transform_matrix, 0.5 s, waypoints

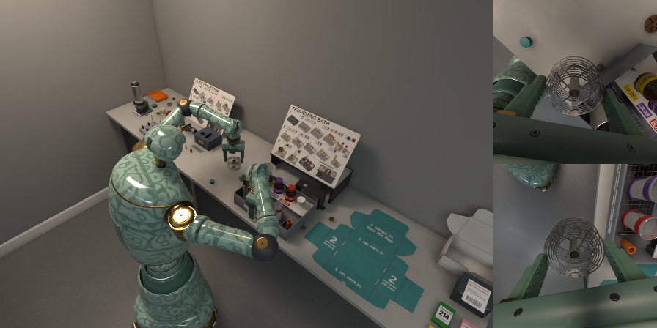R 400 -249 1032, 0 0 -100, 87 49 0, 76. L 496 122 1002, 0 1 -100, 77 -63 -1, 78. Base. Camera -70 -935 2008, 39 65 -65, 86 -52 0
right matrix: -0.491 0.871 -0.004 0.400 0.871 0.491 0.001 -0.249 0.003 -0.003 -1.000 1.032; gripper: 0.076
left matrix: 0.633 0.774 -0.002 0.496 0.774 -0.633 0.010 0.122 0.007 -0.008 -1.000 1.002; gripper: 0.078
base: 0.000 0.000 0.000

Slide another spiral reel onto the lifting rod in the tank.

right matrix: -0.491 0.871 -0.004 0.400 0.871 0.491 0.002 -0.249 0.004 -0.002 -1.000 1.032; gripper: 0.070
left matrix: 0.578 0.816 -0.003 0.502 0.816 -0.578 0.007 -0.034 0.003 -0.007 -1.000 1.039; gripper: 0.070
